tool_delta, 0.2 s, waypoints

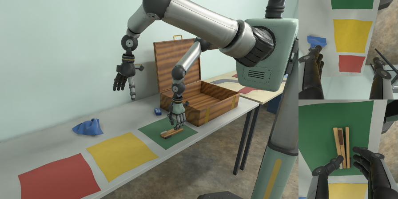R 165 613 1026, 0 100 -1, 64 0 -77, 23, tips 0 -21 145, 23 19 147, 0 20 147, -23 19 147. L -111 365 909, -10 99 -9, 56 -2 -83, 126, tips 0 76 145, 23 -74 147, 0 -74 147, -23 -74 147. Base. Camera 684, 1 41 91, 100 -2 0

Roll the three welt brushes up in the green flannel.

R508505484500500500505t500498500i500502500m500502500r500502500 L500500500 B500500500
